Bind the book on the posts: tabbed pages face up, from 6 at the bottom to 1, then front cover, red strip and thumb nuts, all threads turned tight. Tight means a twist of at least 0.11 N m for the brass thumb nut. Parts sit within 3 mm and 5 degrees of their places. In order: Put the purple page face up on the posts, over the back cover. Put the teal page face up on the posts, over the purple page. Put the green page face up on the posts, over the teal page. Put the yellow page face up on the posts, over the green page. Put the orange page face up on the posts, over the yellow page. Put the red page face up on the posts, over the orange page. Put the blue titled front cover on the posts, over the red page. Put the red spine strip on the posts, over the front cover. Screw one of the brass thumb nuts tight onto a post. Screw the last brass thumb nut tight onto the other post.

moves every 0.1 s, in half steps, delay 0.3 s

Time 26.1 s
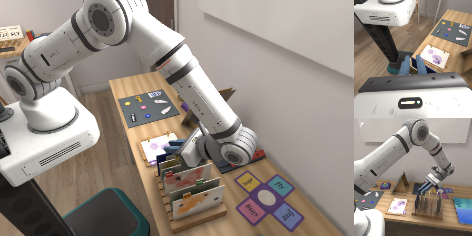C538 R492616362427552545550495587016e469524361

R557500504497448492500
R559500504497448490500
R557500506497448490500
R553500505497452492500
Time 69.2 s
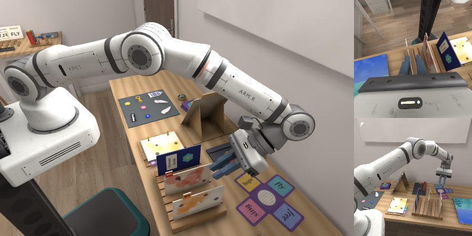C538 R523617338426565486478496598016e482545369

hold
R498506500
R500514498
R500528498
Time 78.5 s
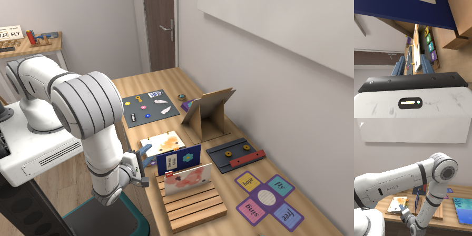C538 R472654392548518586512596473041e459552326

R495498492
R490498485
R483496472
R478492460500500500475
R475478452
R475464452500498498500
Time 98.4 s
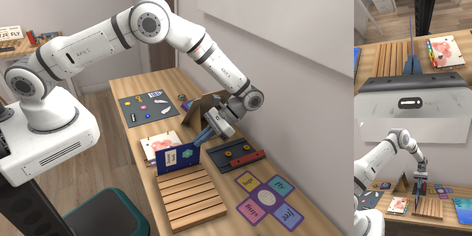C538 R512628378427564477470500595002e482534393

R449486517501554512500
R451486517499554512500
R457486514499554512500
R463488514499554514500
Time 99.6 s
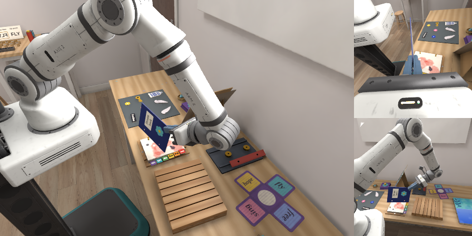C538 R488620386436544562573512567002e471521369

R489510507496548524500
R489514507497548526500
R488516505499546528500
R488516505501544530500
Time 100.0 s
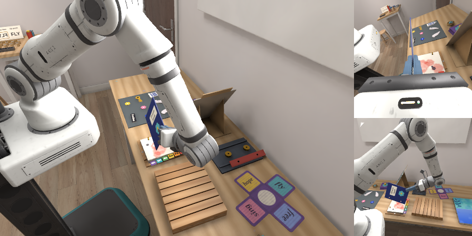C538 R485621388456538581589528535002e467519361

R488518505501544530500
R486520505503544532500
R486520503505542532500
R486518503507542533500
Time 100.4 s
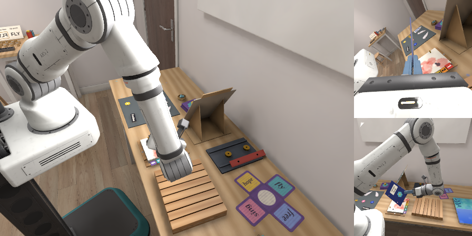C538 R483625390479531593588548504002e464520354

R484518506509540533500
R484518506511540533500
R484518504512538535500
R484518504514538535500
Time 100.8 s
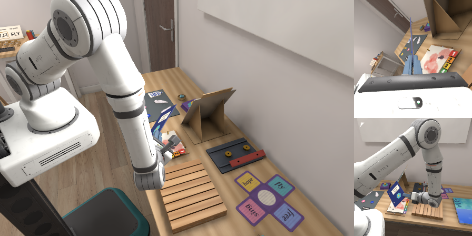C538 R480629390504525597570568480002e461523346

R482518504516538535500
R484518504516540535500
R484520502513538533500
R486530501511528527500
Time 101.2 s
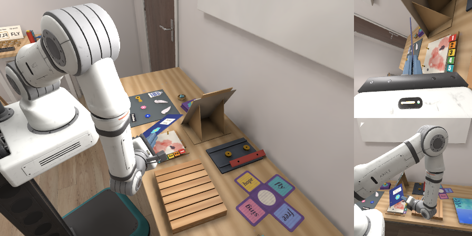C538 R476633391527519595543586471002e459528338

R488540501508518519500
R494540499505510510500
R498534498
R498518500
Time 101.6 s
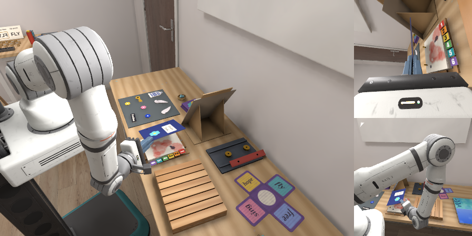C538 R473639392545518587515595473002e457535331

R500506500
R500500500
hold
hold
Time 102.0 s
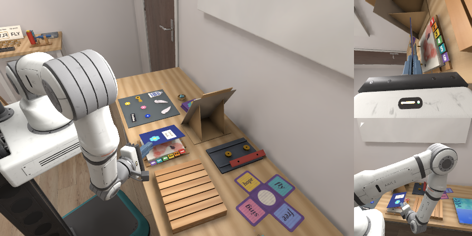C538 R472645391547518586512596474002e458543328

R500504500
R500508500
R500516500
R498520502
R498518502500502498500
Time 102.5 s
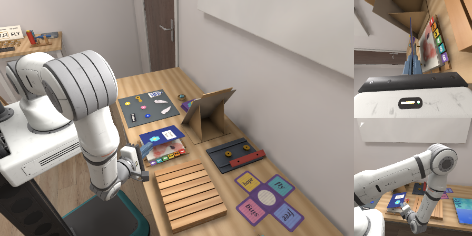C538 R472646391547518586512596473002e458544328

R500516500
R500514500500500500500
R502512500
R500508500
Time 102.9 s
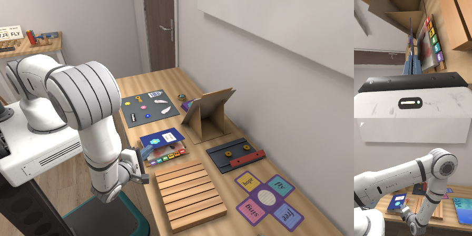C538 R472650392548518586512596473002e459548327

R500504500
hold
R500500500
hold
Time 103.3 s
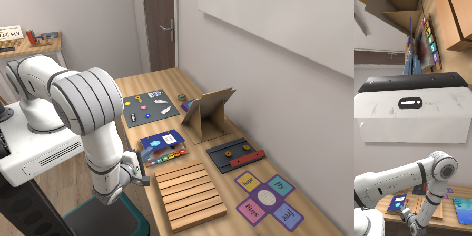C538 R472652392548518586512596473002e459551326

hold
R500500500500500500538
hold
hold
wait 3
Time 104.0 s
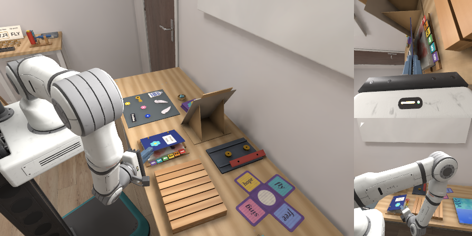C538 R472652392548518586512596473007e459551326

hold
hold
hold
hold
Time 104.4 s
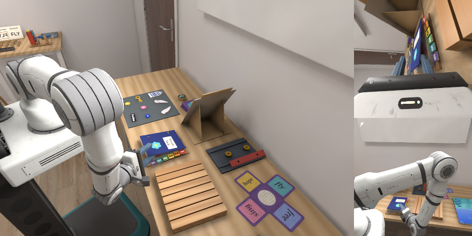C538 R472652392548518586512596473040e459551326

hold
R500502500
R500504500
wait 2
R500500500
hold
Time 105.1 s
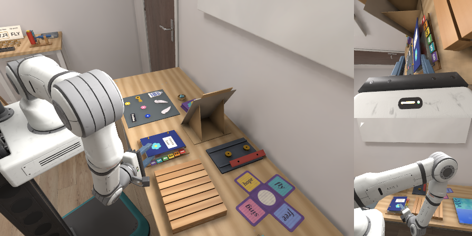C538 R472653392548518586512596473040e459552326

hold
R497500494
R493498487
R485496475
R480496466500500500497
R478490460
R480478462500498498500
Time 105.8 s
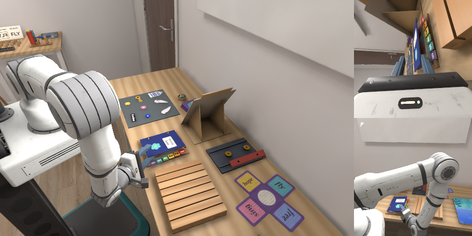C538 R471653390548518586512596473040e458552325

R491458473495492492500
R505444485493484487500
R520454498488474479500
R528472501485466469500
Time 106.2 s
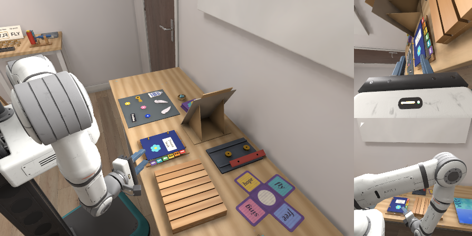C538 R467649381547518586514595473037e449548319

R532480503482462466500
R534480503482460466500
R534480503482460466500
R534480501482462466500
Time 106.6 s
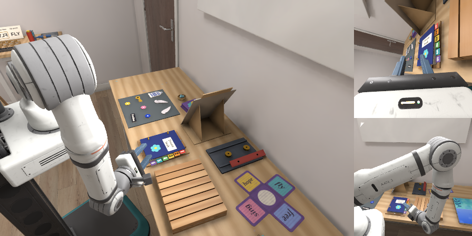C538 R471640381532520593537588469037e451536325

R536480500482462466500
R536480500482462466500
R538480500483460468500
R538480500485460467500
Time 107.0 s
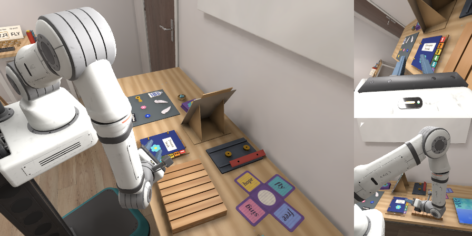C538 R479636381509528596566570473037e458529336

R538480500486460465500
R540480500486462465500
R542480500485462467500
R542480500485460467500
